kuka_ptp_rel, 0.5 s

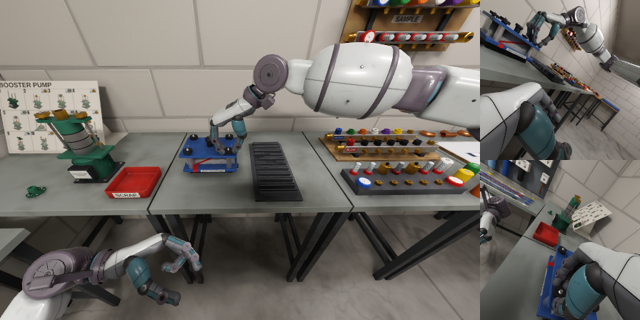R joints 136 39 -92 104 107 -55 -14, 714 28 937, 0 2 -100, 22 97 2, 20, tips 18 35 152, 34 73 154, 9 77 155. L joints 18 33 10 136 106 -72 11, 394 121 795, -46 -82 -35, -84 53 -14, 28, tips 22 -24 153, 22 -92 154, 9 -54 93. Torso joints 267. Base. Head -1 37. Camera 267 -1 1229, 79 -2 -61, -3 -100 0

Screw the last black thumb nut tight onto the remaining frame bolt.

R: PTP_REL {A1 4.34, A2 -0.22, A3 -3.63, A4 9.98, A5 -30.05, A6 -5.16, A7 56.25}
R: GRIP(1.2)
R: SET_thumb({thumb_x 1.6, thumb_y 3.2, thumb_z -0.6})
R: SET_index({index_x -0.1, index_y -2.5, index_z 0.2})
R: SET_middle({middle_x -0.2, middle_y -4.7, middle_z -1.0})
L: PTP_REL {A1 0.11, A2 0.00, A3 -0.05, A4 0.14, A5 -0.14, A6 0.02, A7 0.21}
